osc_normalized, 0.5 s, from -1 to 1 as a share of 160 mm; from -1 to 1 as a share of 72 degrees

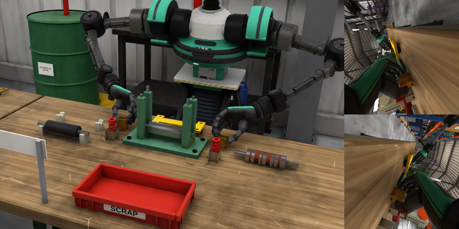R 485 -183 29, 84 22 -50, -25 97 0, 33, tips 15 23 124, 21 71 125, 4 70 125, -12 71 122, -28 73 109. L 485 184 31, 83 -24 -51, 28 96 0, 33, tips 15 -22 124, 21 -71 125, 4 -71 125, -12 -71 122, -27 -74 109. Base. Camera 1677 408 637, -87 -30 -40, -34 94 3

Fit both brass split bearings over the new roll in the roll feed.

[0.000, 0.000, 0.000, 0.000, 0.000, 0.000, 0.79, 0.021, 0.186, -0.080, -0.005, -0.084, -0.031, -0.001, -0.027, -0.018, 0.000, -0.007, 0.001, 0.005, -0.008, 0.000, 0.000, 0.000, 0.000, 0.000, 0.000, 0.000, 0.79, 0.021, -0.184, -0.076, -0.005, 0.089, -0.031, 0.002, 0.038, -0.017, 0.000, 0.013, 0.001, 0.000, 0.018, 0.000, 0.000, 0.000, 0.000]
